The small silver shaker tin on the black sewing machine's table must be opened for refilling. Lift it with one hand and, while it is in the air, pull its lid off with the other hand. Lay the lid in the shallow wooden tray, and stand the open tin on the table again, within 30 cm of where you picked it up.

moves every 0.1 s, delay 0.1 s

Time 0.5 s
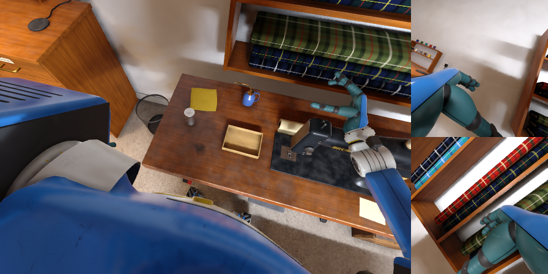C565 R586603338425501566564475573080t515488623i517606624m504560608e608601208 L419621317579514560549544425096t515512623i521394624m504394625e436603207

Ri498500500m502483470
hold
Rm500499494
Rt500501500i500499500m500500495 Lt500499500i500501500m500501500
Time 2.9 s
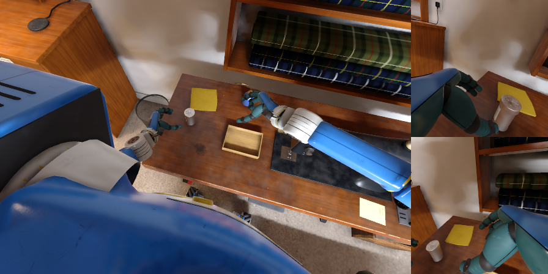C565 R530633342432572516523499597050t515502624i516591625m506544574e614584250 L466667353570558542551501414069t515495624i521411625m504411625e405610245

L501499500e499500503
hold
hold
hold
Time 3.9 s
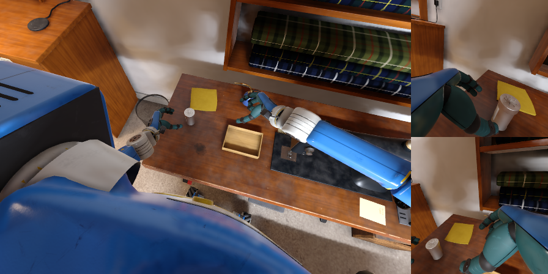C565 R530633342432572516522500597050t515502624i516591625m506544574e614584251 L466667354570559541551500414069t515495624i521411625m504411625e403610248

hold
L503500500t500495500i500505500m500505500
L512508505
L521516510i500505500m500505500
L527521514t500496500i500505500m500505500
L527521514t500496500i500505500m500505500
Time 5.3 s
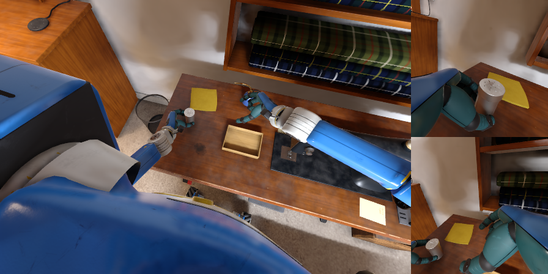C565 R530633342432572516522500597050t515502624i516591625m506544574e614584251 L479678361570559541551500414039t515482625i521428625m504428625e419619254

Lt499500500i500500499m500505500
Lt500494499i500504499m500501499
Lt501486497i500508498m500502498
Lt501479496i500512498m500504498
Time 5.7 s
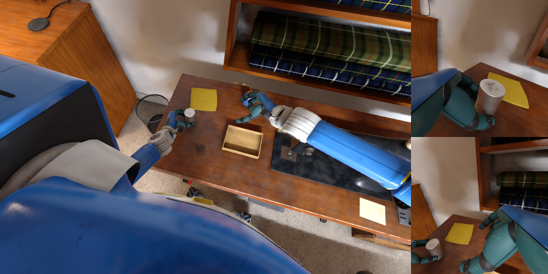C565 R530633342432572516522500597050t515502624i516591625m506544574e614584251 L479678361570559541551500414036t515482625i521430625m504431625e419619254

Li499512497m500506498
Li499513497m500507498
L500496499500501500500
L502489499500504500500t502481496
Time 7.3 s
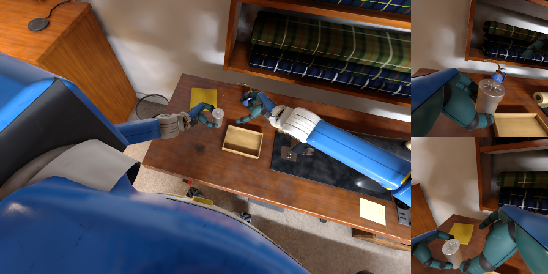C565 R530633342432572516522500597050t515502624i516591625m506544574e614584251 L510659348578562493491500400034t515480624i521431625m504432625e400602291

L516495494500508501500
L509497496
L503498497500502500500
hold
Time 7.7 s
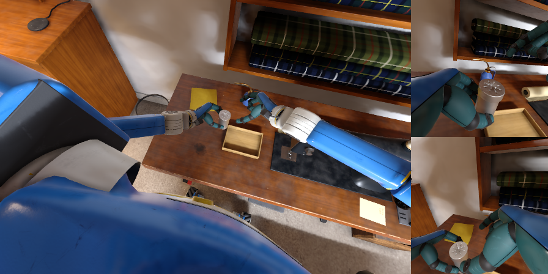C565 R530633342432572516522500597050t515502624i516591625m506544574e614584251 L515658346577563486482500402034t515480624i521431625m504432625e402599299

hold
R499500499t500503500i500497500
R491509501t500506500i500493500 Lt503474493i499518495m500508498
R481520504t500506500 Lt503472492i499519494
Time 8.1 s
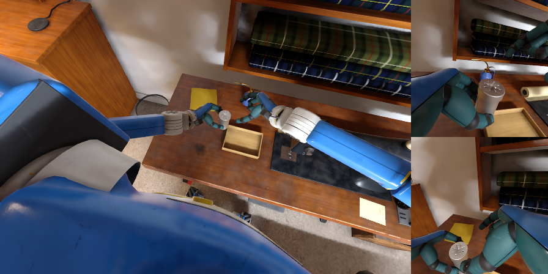C565 R530634342432572516522500597048t515504624i516590625m506544574e614584251 L515658346577562485482500402034t515480624i521431625m504432625e402599299

R475527505t500506500i500493500 Lt503471491i499520494m501509497
R474527505499499500500t500505500i500494500 Li500520494m501509497
R479522504t500505500i500494500
R485515503500500500500t500504500i500495500
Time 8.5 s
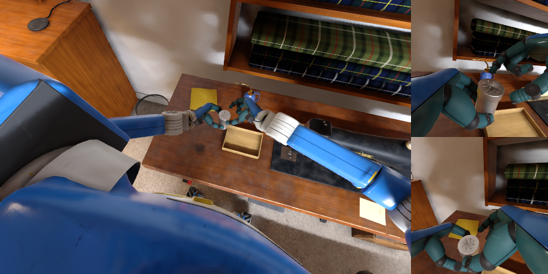C565 R520645344432572514521501598035t515512624i516580625m506544574e604593254 L515658346577562485482500402033t515479624i521431626m504432625e402599298

R492508501t500504500i500495500
Rt500503500i500496500
Rt500504500i500496500
Rt500504500i500496500
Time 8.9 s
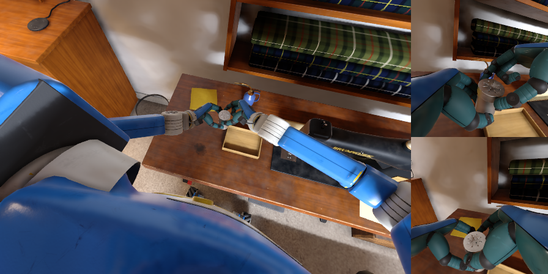C565 R518647345432572515522501598028t515516624i516575625m506544574e602596254 L515658346577562485482500402033t515479624i522431626m504432625e402599298

Rt500500501i499500500
Rt501510499i501491499m500500499
Rt501520496i502481495m500500497
Rt502527493i503474492
Rm500500497
Rt502528493i503473492m500500497
Rm500500497
Rm500500497
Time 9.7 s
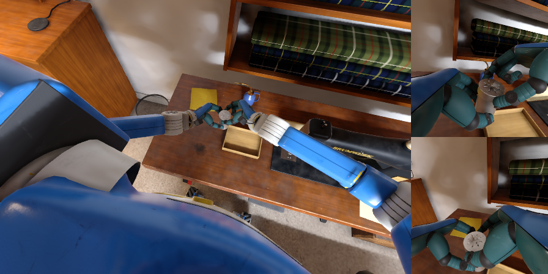C565 R518647345432572515522501598025t515518624i515573625m506544570e602596254 L515658346577562485482500402033t515479624i522431626m504432625e402599298

hold
R500498499m500500497
R500496499
R500494499m500500497 Lt504471492
R500492499
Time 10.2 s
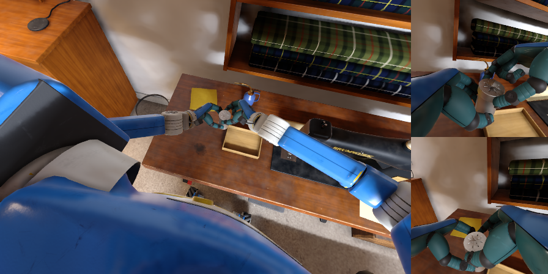C565 R518647345432572515522501598025t515518624i514573625m506544565e602596254 L515658346577562485482500402033t515479624i522431626m504432625e402599298

R500491499
R500491499m500501499
R501491499
R501491499e504494504
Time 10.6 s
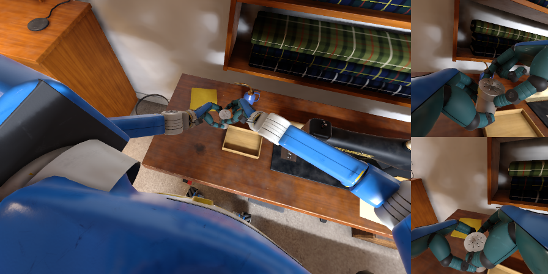C565 R518645345432572515522501598025t513519624i514573625m506544563e602595255 L516657346577562485481500402033t517480624i522431625m505433625e402599299

R500491499
L499503499
hold
R501500498
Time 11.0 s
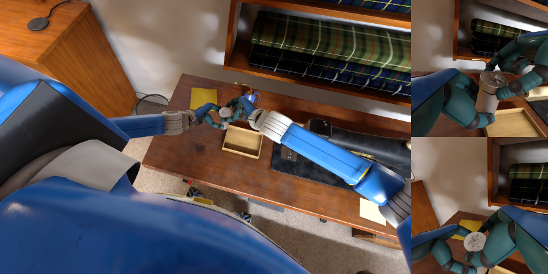C565 R518642345432572515522500598026t515518624i514573625m506545563e603593256 L515658346577562486482500402033t517480624i522431626m504433625e402599298

hold
hold
hold
R505491497500501500500t501524494i504476494 L495503500500496500500t501475493i498518495m500507498
R510485494501502500500t501521495i504479495 L490507502500493500500t500478494i498516495m500506498
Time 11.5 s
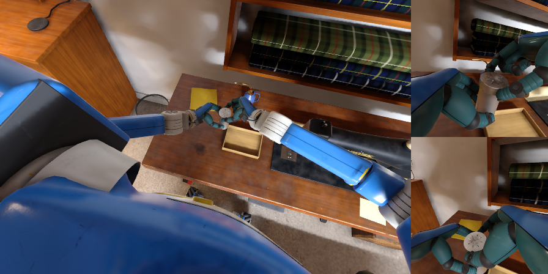C565 R518643345432572515522501598026t515518624i514573625m506545563e604593255 L515658346577562486482500402033t517480624i522431626m504433625e402599298

R521490488501503501500t501519496i504481496 L482510504500489500500t500480495i499515496
R530504483501503501500t501517497i502482497 L476508507501486500500t501482496i500514497m500505499
R535521481501504502500t501516497i501483497 L470507509501483500500i500513497
R533533481502504502500t501515497i501484496 L466507511501481500500t501483497e500514459
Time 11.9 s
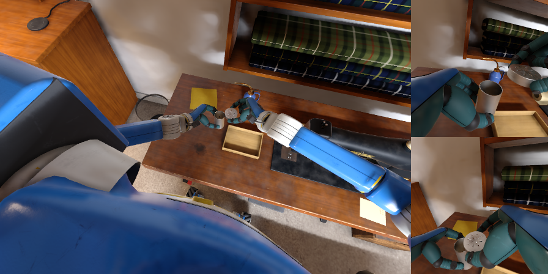C565 R526641341432571518526500597026t514518624i515574626m506545563e609593246 L508662349578562498497500400033t516480624i521431626m504432626e401605285

R529544483502505502500 L464507512500480500500t501484497
R525548487502505502500t501514498i502485497 L463507512500480500500i499512497
R518549490502505502500 L465507512500480500500m501504499
R514546492502504501500 L467507511501481500500
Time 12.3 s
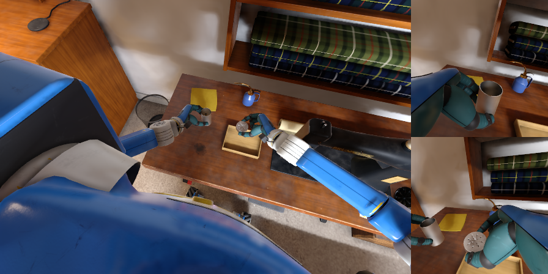C565 R536656336432569523531499595026t514518624i515573625m506545563e607600236 L496665354577562515519500402034t516480625i521431626m504433626e402608274

R509541493501504500500 L472506510501484499500t501484497i499511497e513511473
R506536495501503500500 L476506508501486500500
R503531497 L481506506500489500500
R502525498 L485507504500490500500
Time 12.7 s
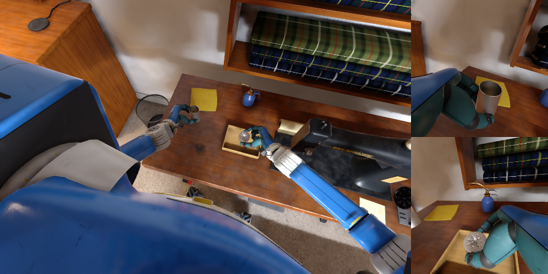C565 R540673334432568528536497593027t514517624i516573625m506545563e599608230 L484668359572561532541500409034t516480625i521431626m504432626e406613263

R502517499500500500500 L489506503500493500500
R501512499t502514497i501487497 L494505501500495500500
R500506499 L498502500
hold
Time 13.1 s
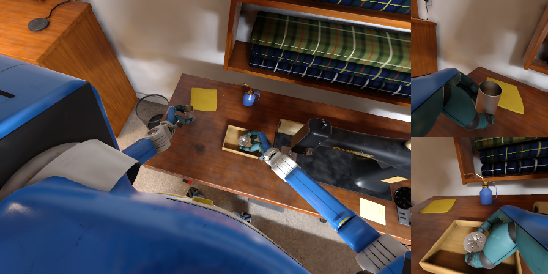C565 R541681333432567528536497593027t515517624i515573625m506545563e595611230 L479671361568561539550500413034t516480625i521431626m504432626e410615259

hold
Rt499513498
hold
Rt499507499i501493499
Rt499500500i500500501
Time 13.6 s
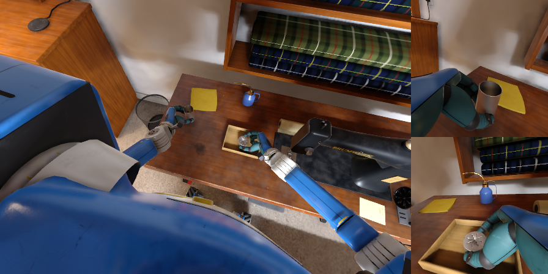C565 R541681334432567528536498593026t517518624i515574625m506545563e595611231 L479671361568562540550500414034t516480625i521431626m504432626e411615258

R500499499t500498500i500502500 L500500500
Rt500496500i500503500 L500503500500500501500t500485497m500504498
R500494499t499490500i500510499m500499503 L500507500500500503500
R499487499t498489500i500511499m500500506 L500508499499500504500
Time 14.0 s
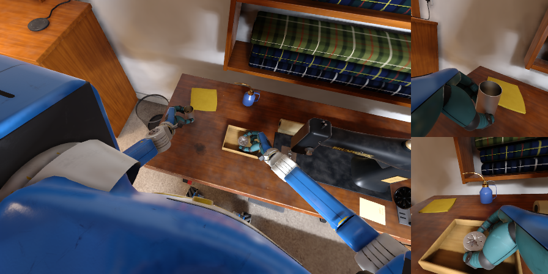C565 R541681333432568528536497593030t517516624i515576626m506545563e595611231 L479672361568562540550500414034t515480625i521431626m504432626e411616258

R499475500t498493500m500500506 L500509499499500503500
R500466500t499499500i500502500m500500506e520486499 L499508499499500503500
R501459500m500499505 L500507499499501503500
R500457499i500499501m500499504 L500505499
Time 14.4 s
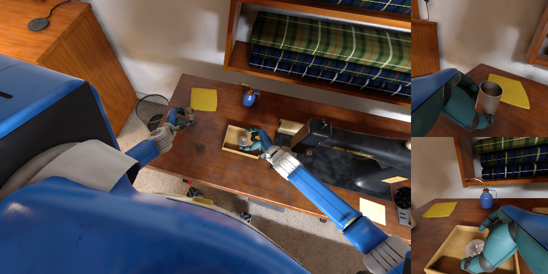C565 R541674333432568528536498593044t515507624i515587625m506544570e599609230 L479676361565565539550501414034t515480624i521431626m504432625e413617259

R499460499 L500504499
R500465499i500499500 L500503499500500501500
R500476499
R500487499
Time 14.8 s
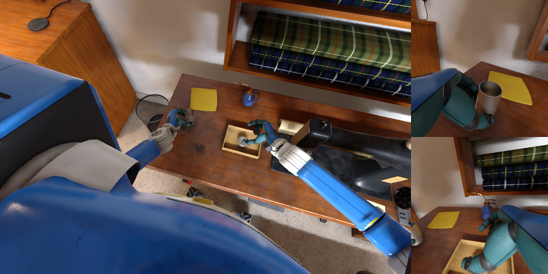C565 R541659334432568528536497593042t515508624i515586626m506543574e606603230 L479678361564567538550502413034t515480624i521431626m504432625e413617260

hold
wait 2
Lt500489498i500508498m500503499
L500499499t500496500i500503500m500501500
L500498499t500501500i500499500m500499500
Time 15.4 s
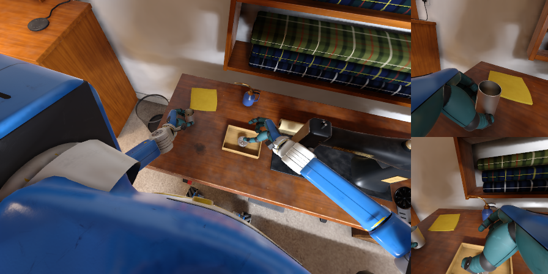C565 R541656334432568528536497593041t515508624i515585625m506543574e608601230 L479678361564567538550502413035t515481625i521430626m504432626e413617260

L499497499t500503500i500497500m500497500
L495492497t500505500i500495500m500495500e490495501
L491486494t500516499i500482499m500482500
L485478490t500513500m500482500
L480472487t500507500i500489500
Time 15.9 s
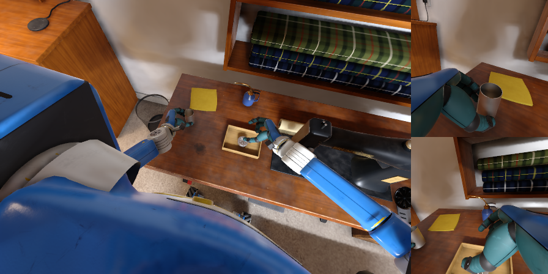C565 R541656333432568528536498593041t515508624i515585625m506543574e607601230 L477676360564567538550502413050t515488625i521422626m504424626e410615260

L475466485i500497500m500496500
L473463484m500499500e464472489
L474464484
L476467486
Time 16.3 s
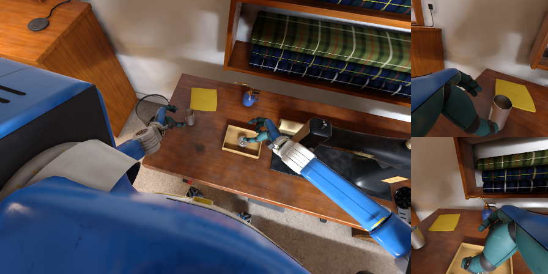C565 R541656333432568528536497593041t515508624i515585625m506543574e608601230 L469664355563567538550502413068t515495625i521411626m504412626e399607255

L480473488
L485478490
L491487493
L497494497
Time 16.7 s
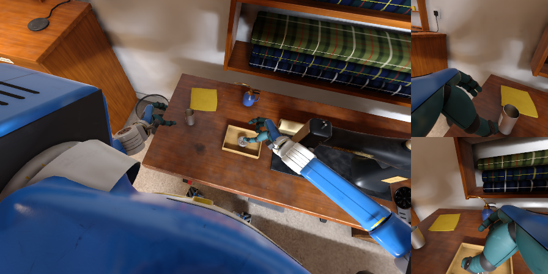C565 R541656334432568528536497593041t515508624i515585625m506543574e608601230 L461654350564567538550502413068t515495625i521411625m504412626e389598251

hold
hold
hold
hold
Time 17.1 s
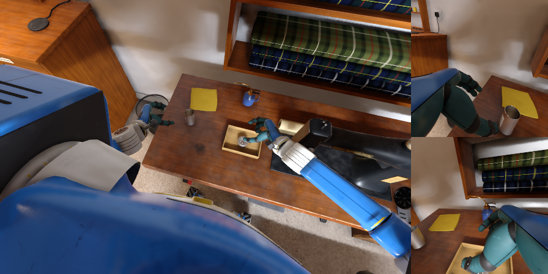C565 R541656334432568528536497593041t515508624i515585625m506543574e608601230 L460652350564567538550502413068t515495625i521411625m504412626e389597251

hold
hold
hold
hold
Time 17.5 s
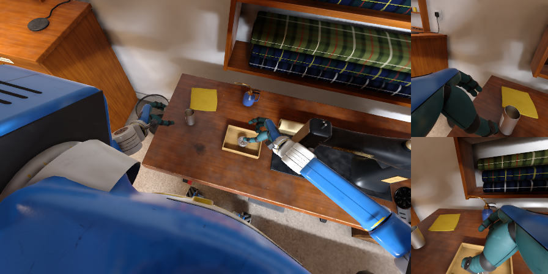C565 R541656334432568528536497593041t515508624i515585625m506543574e608601230 L460652350564567538550502413068t515495625i521411625m504412626e389597251

hold
hold
hold
hold
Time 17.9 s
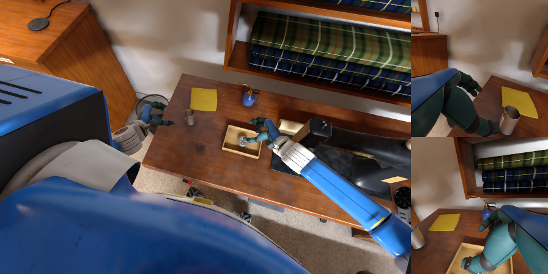C565 R541656334432568528536497593041t515508624i515585625m506543574e608601230 L460652350564567538550502413068t515495625i521411625m504412626e389597251

done
